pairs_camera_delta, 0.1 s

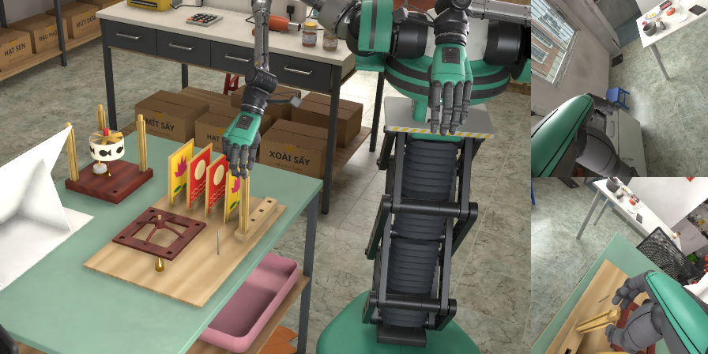R -49 -18 1723, -4 87 50, -43 43 -79, 30, tips 15 24 124, 24 68 125, 6 70 125, -10 40 66, -21 39 59. L 333 -122 1380, -4 86 50, 11 -50 86, 96, tips 15 12 123, 21 -106 124, 4 -106 125, -13 -107 122, -28 -104 102. Base. Camera 1056, 3 -87 -50

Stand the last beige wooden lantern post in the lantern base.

R: position x=-1 y=+17 z=+10 rotation rx=+0.0 ry=+0.0 rz=+0.1 grip=-3 thumb thumb_x=+0 thumb_y=+2 thumb_z=+0 index index_x=+0 index_y=-1 index_z=+0 middle middle_x=+0 middle_y=-2 middle_z=+0 ring ring_x=-1 ring_y=+0 ring_z=+0 little little_x=+0 little_y=+1 little_z=+0 | L: position x=+0 y=+0 z=+0 | base forward=+0 left=+0 turn_left=+0.0
